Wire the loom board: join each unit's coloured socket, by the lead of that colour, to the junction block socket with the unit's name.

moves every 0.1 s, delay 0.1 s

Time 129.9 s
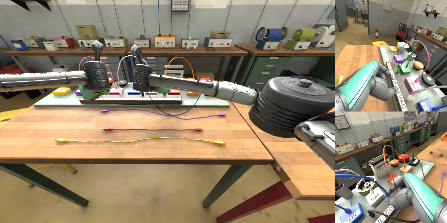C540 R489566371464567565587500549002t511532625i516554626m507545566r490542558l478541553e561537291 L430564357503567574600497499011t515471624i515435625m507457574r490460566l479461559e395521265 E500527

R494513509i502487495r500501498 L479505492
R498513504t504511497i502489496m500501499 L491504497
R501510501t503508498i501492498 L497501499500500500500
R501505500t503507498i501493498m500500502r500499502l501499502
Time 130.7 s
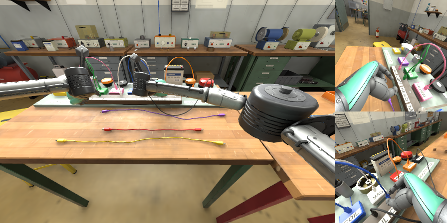C540 R487572374464567565587500549003t512530625i517552626m507544566r490542559l479541554e556541291 L422566354503567574600497499010t515471624i515436625m507457574r490460566l479461559e388524258 E500527

hold
hold
R501500500499500501500
R501502500
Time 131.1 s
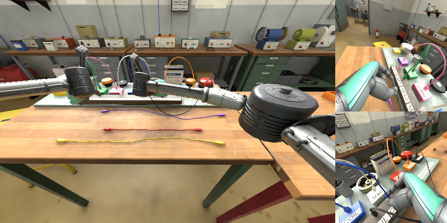C540 R487572374464567565587500549002t512530625i517551625m507544567r490542560l479540554e556541291 L422566354503567574600497499010t515471624i515436625m507457574r490460566l479461559e388524258 E500527

R502503500498501502500
R501504500
R501504500
R500504500
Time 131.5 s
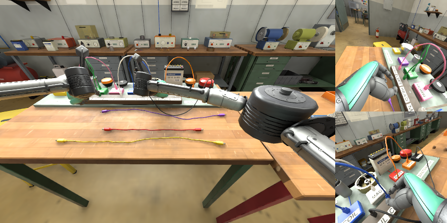C540 R487574374463568564588503548002t512530625i517551625m507544567r490542560l479540554e557541291 L422566354503567574600497499010t515471624i515436625m507457574r490460566l479461559e388524258 E500527

hold
R500502500
hold
Rt504511498m500500501
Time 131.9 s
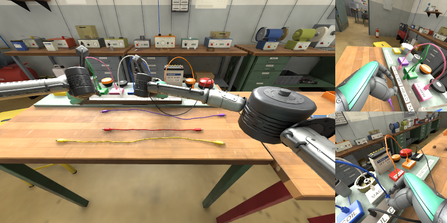C540 R487575374463568564588503548002t512530625i517551625m507544567r490542560l479540554e557542291 L422566354503567574600497499010t515471624i515436625m507457574r490460566l479461559e388524258 E500527

Rt504512497
Rt504517496i501493498m500501499
R500503500t504523493i502487495r500500499l500500499
R501506500t505531489i504479490m500501498r500500498
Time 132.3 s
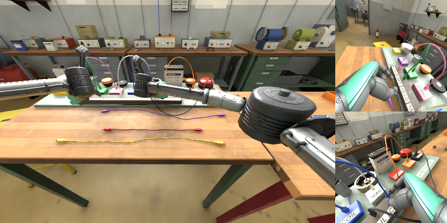C540 R487575374463568564588502548002t513531625i517552626m507544567r490542560l479540554e557542291 L422566354503567574600497499010t515471624i515436625m507457574r490460566l479461559e388524258 E500527

R501508500t505531487i505475487m500500497l500501498
R501510501t504529488i505473486r500501498
R500511502t504528489m500500498r500501498l500501498
R500512502
